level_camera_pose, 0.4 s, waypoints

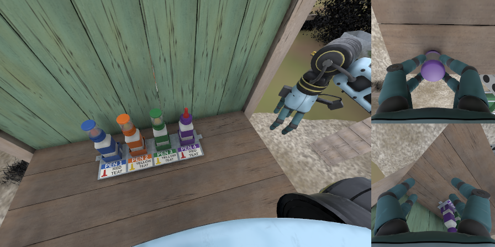R 329 374 307, -1 100 0, -49 0 -87, 67, tips 19 -42 131, 19 42 131, -19 42 131, -19 -42 131. L -506 568 -108, 0 100 0, 97 0 24, 23, tips 19 19 130, 19 -20 130, -19 -20 130, -19 20 131. Base. Camera 614, 0 79 62, 100 0 0
R582594327499600500451500413067t500500500i500500500m500500500r500500500 L373642223500600500597500524023t500500500i500500500m500500500r500500500 B500500500

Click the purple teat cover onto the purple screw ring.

R582594327499600500451500413068t500499500 L374629225500600499597500524008t500488495i500522491m500521491r500477490
